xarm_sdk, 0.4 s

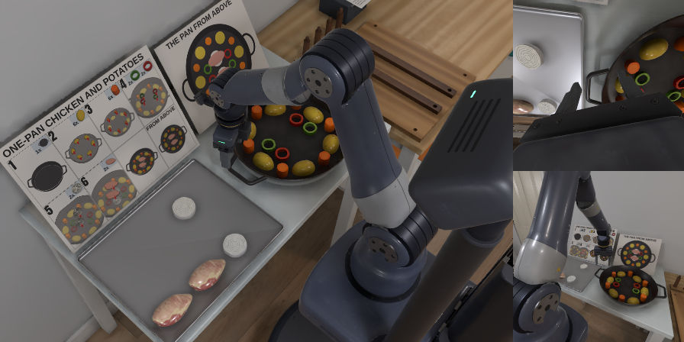R 506 1 954, 0 0 -100, 39 -92 0, 70. Base. Camera -67 578 2072, 36 -43 -83, -75 -66 1
arm.set_servo_cartesian([506.1, 0.6, 953.5, 179.8, -0.2, 22.8])
arm.set_gripper_position(544)
base.move(0.0, 0.0, 0.0)

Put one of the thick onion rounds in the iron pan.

arm.set_servo_cartesian([512.5, 101.5, 951.1, 180.2, -0.1, 22.8])
base.move(0.0, 0.1, 0.0)
